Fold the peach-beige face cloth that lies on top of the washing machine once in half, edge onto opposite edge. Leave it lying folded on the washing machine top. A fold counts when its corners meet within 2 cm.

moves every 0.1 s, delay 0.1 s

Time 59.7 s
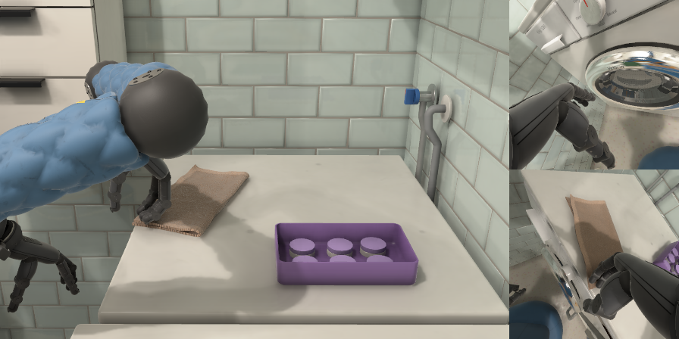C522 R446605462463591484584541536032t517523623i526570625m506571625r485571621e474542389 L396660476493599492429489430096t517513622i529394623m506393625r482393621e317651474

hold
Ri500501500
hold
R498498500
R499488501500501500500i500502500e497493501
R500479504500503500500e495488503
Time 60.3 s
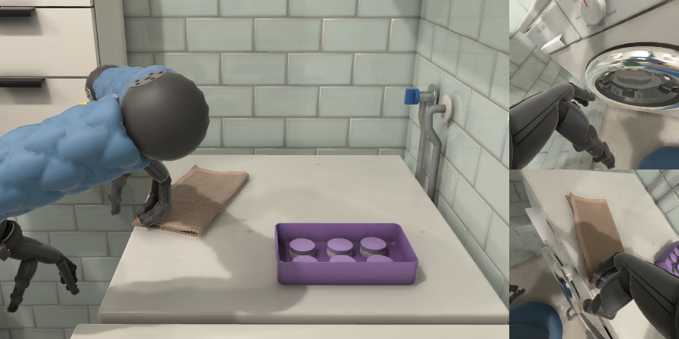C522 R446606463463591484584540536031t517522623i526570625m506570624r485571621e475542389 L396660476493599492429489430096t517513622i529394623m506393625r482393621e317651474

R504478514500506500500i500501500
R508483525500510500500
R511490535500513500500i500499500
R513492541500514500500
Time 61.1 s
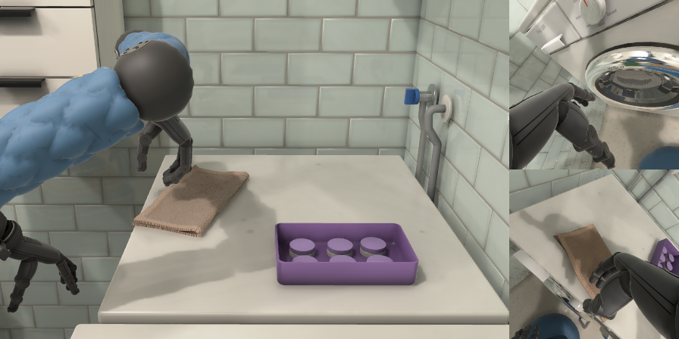C522 R455597488459591496591541508032t517522623i526570625m506571624r485571621e468537411 L396660476493599492429489430096t517513622i529394623m506393625r482393621e317651474

R519501541501517499500
R517502538501516499500
R514506535500515499500
R510507533500512499500
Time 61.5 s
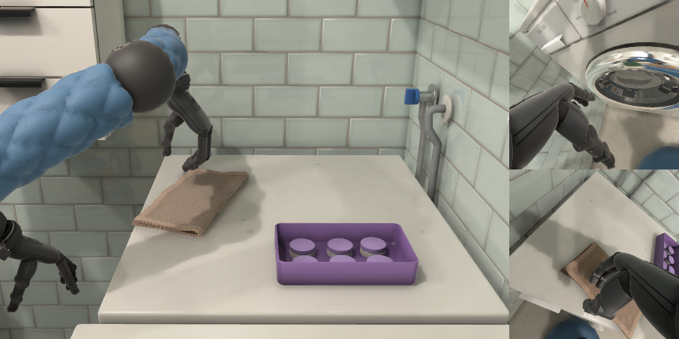C522 R463597507460591506590541485032t517522623i526570625m506571624r485571621e460541428 L396660476493599492429489430096t517513622i529394623m506393625r482393621e317651474

R502509527501508499500
R495510520501504499500
R493510513501502499500
R493510509
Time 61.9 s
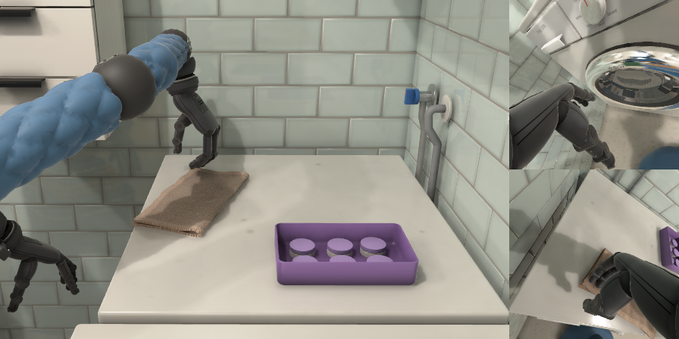C522 R465602519461591511587541473032t517522623i526570625m506571624r485571621e451548442 L396660476493599492429489430096t517513622i529394623m506393625r482393621e317651474

R496509504
R497508501500500500500
R499504499
hold
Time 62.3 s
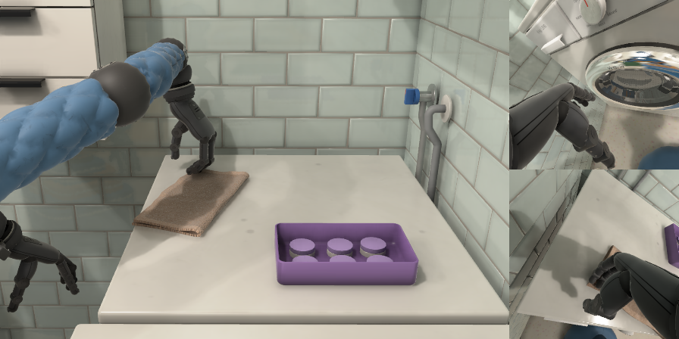C522 R463606522462592512587540473032t517522623i526570625m506571624r485571621e449551445 L396660476493599492429489430096t517513622i529394623m506393625r482393621e317651474

hold
R499490498i500502500m500502500r500501500
R499480497t500497500i500505500m500505500r500503500
R500471493500499500500r500503500e497485498
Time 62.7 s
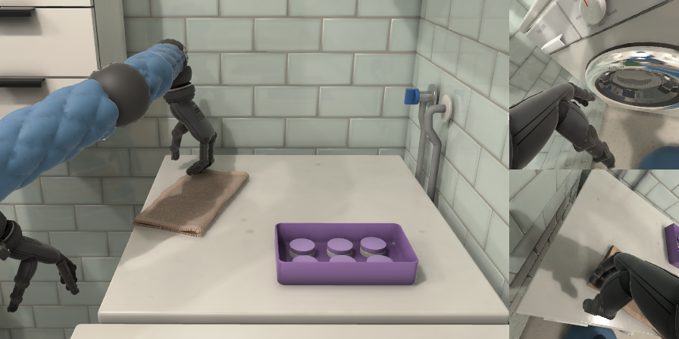C522 R463605522462592512587540473032t517522623i526570625m506571624r485571621e449550445 L396660476493599492429489430096t517513622i529394623m506393625r482393621e317651474

R501469487500498499500t500497500r500503500
R504470478500496497500t500496500i500503500m500503500r500504500
R506473470499494496500
R507475464499492496500t500494500i500505500m500505500r499506500
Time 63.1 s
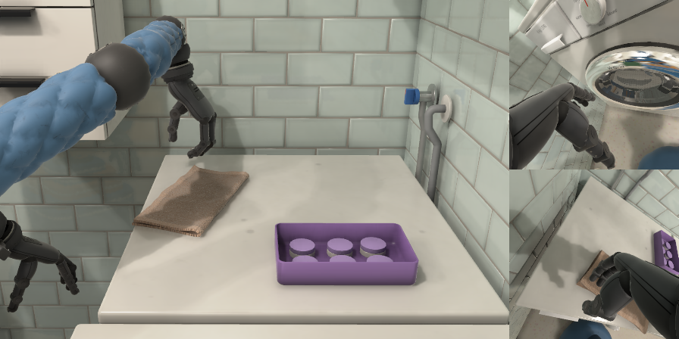C522 R464593517463592510589538476040t517519623i526575625m506575624r485575621e451542439 L396660476493599492429489430096t517513622i529394623m506393625r482393621e317651474

R507477461499491496500t500497500i500502500m500502500r500502500
R508477459499491495500t500493500i501507500m500507500r499507500
R508477459499491495500t500498500i500502500m500502500r500502500e513482462
R507479460499491495500t500493500i501507500m500507500r499507500
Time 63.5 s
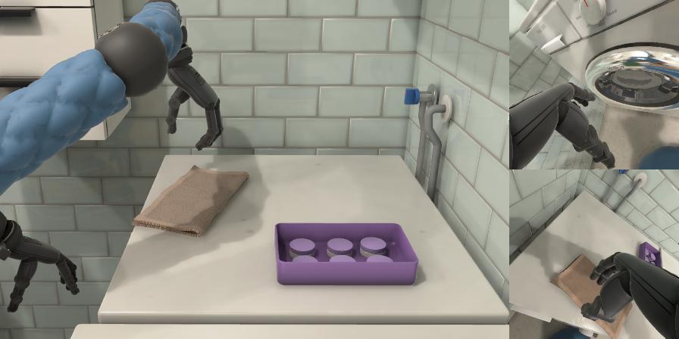C522 R468584501469595505594531487050t517514623i527580625m506580624r484580621e460533422 L396660476493599492429489430096t517513622i529394623m506393625r482393621e317651474

R507482462499492496500t500498500i500501500m500501500r500501500
R506487469499494497500t500493500i501506500m500506500r499506500
R504491478499496497500t500493500i501507500m500507500r499507500
R501495489
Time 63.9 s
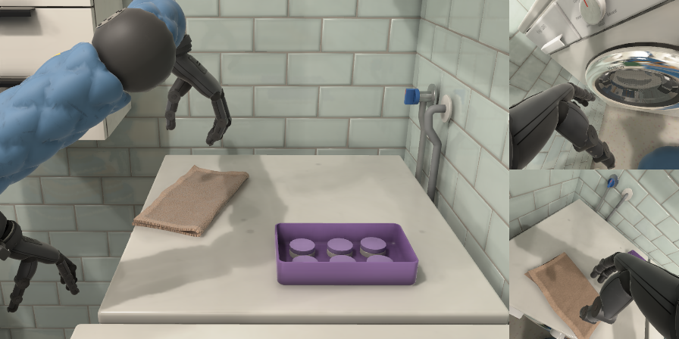C522 R472576485475597501597525498060t516509623i527585625m506585624r484585621e465528406 L396660476493599492429489430096t517513622i529394623m506393625r482393621e317651474

R499497497500499500500
hold
hold
hold
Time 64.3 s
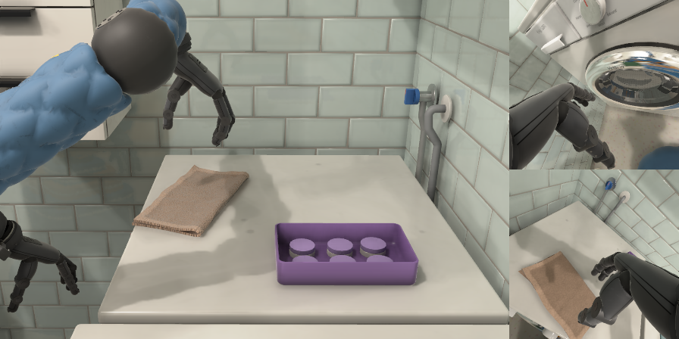C522 R472575482476597500597524500072t516503623i528591625m506591624r483591621e465528403 L396660476493599492429489430096t517513622i529394623m506393625r482393621e317651474

hold
hold
hold
hold
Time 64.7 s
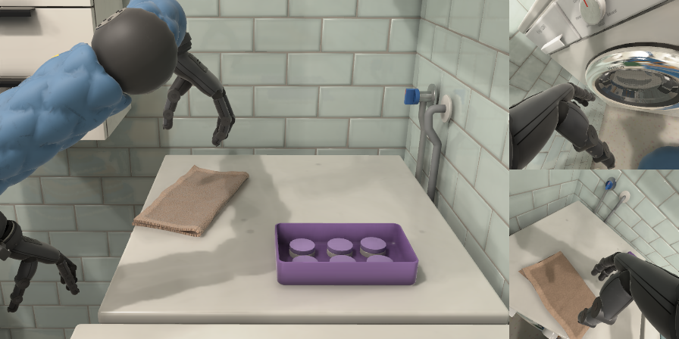C522 R472575482476597500597524500072t516503623i528591625m506591624r483591621e465528403 L396660476493599492429489430096t517513622i529394623m506393625r482393621e317651474

hold
hold
hold
hold
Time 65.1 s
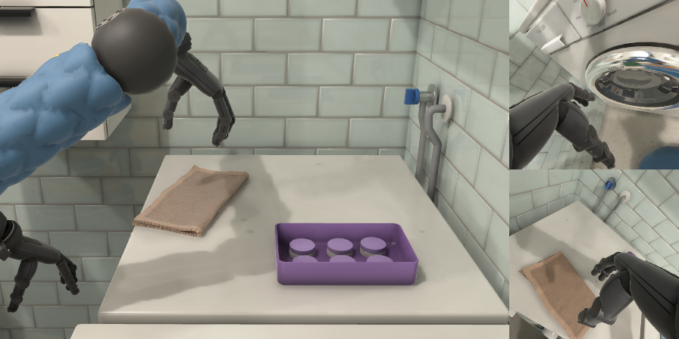C522 R472575482476597500597524500072t516503623i528591625m506591624r483591621e465528403 L396660476493599492429489430096t517513622i529394623m506393625r482393621e317651474

done
